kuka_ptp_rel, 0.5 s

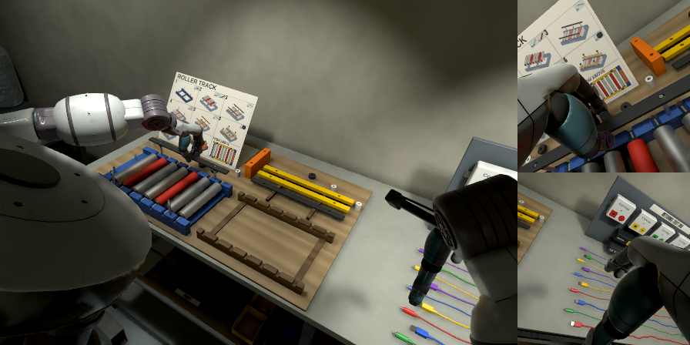R joints 105 59 -45 126 -111 102 -126, 635 -256 320, 0 0 -100, 100 0 0, 119, tips 21 -14 152, 30 130 154, 6 130 155. L joints 89 88 -61 109 61 -58 44, 686 576 123, 7 3 -100, -96 -26 -7, 17, tips 21 -40 153, 30 -77 154, 6 -78 154. Torso joints 412. Base. Camera 128 -288 795, 59 55 -59, 72 -70 6

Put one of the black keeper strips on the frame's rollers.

L: PTP_REL {A1 -1.93, A2 -0.08, A3 -0.99, A4 -0.25, A5 -1.84, A6 2.46, A7 1.42}
L: GRIP(2.0)
